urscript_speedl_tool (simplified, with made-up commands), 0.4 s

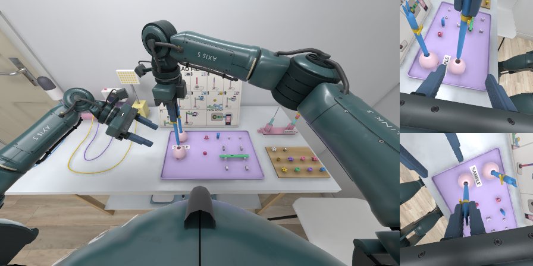R -84 274 343, 0 100 -1, 16 1 99, 11. L -169 338 321, 76 65 1, 1 0 -100, 70. Base. Head 0 46. Camera 492, 0 72 70, 100 0 0

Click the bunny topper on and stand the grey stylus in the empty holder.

right: speedl(in_tool([0.001, 0.001, 0.002, 0.01, 0.00, 0.05]), a=5)
right: rq_move(242)
left: speedl(in_tool([0.000, 0.000, 0.000, 0.00, 0.00, 0.00]), a=5)
left: rq_move(93)
set_base([0.000, 0.000, 0.000])
set_head([0.00, 0.00])
